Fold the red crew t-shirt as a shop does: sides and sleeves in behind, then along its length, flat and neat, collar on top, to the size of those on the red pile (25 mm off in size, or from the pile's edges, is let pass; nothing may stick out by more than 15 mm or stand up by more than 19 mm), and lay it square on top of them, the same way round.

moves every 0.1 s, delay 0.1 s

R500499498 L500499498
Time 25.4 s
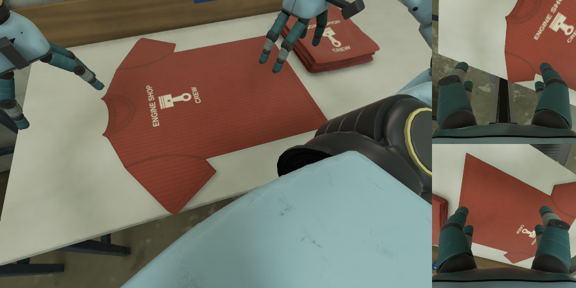C561 R545572352500600500424500435112t519434631i519566631m481566631r481434631e602550314 L435568316500600500576500565112t519566631i519434631m481434631r481566631e409525245 E459560

B500498495
B498493483
L501500499 B496486467
B494479451
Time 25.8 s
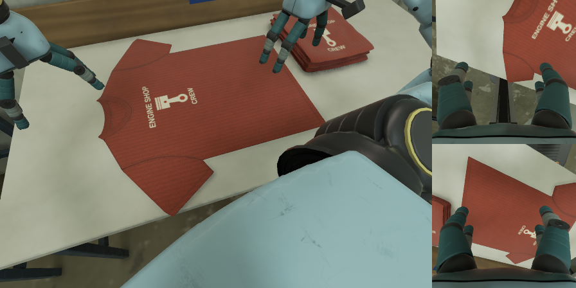C561 R545571352500600500424500435112t519434631i519566631m481566631r481434631e602550316 L435568316501600500576500565112t519566631i519434631m481434631r481566631e409525244 E459560

B493474439
B492470430
B491469426
B491469426
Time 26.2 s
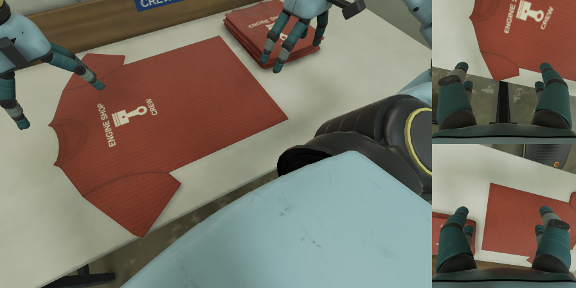C561 R545572352500600500424500435112t519434631i519566631m481566631r481434631e599550315 L435568316500600500576500565112t519566631i519434631m481434631r481566631e407525241 E459560

L499499497 B492472432
B493475442
B495481455
B497488471
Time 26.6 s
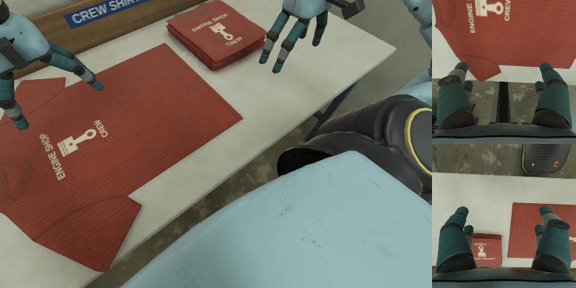C561 R545572352500600500424500435112t519434631i519566631m481566631r481434631e599550315 L434568316500600500576500565112t519566631i519434631m481434631r481566631e407525242 E459560

B499495487
hold
hold
hold
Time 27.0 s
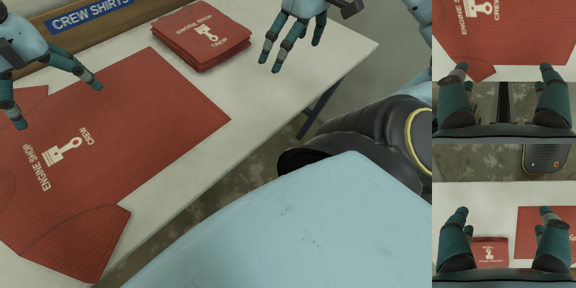C561 R544571352500600500424500435112t519434631i519566631m481566631r481434631e602550315 L434568316500600500576500565112t519566631i519434631m481434631r481566631e408525244 E459560

hold
hold
hold
hold
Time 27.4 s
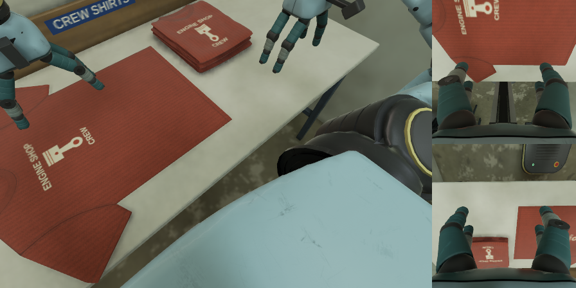C561 R545572352500600500424500435112t519434631i519566631m481566631r481434631e602550314 L435568316500600500576500565112t519566631i519434631m481434631r481566631e409525245 E459560

hold
hold
hold
E503499
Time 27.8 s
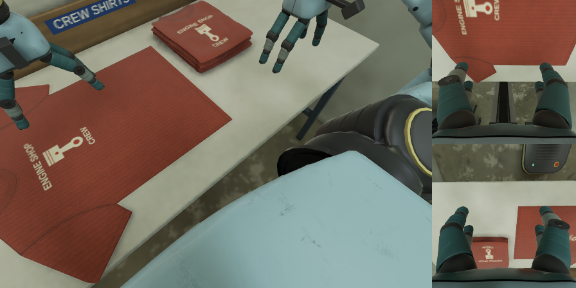C561 R545572352500600500424500435112t519434631i519566631m481566631r481434631e602550314 L435568316500600500576500565112t519566631i519434631m481434631r481566631e409525245 E459560

E522492
E552481
E585470
E605463
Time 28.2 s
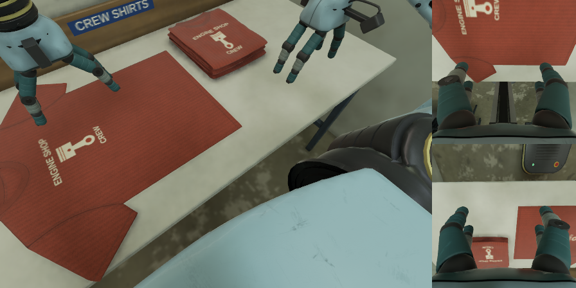C558 R557572346500600500417500444112t519434631i519566631m481566631r481434631e610551302 L444569322500600500583500556112t519566631i519434631m481434631r481566631e410526254 E466558

E605463
E582471
hold
hold
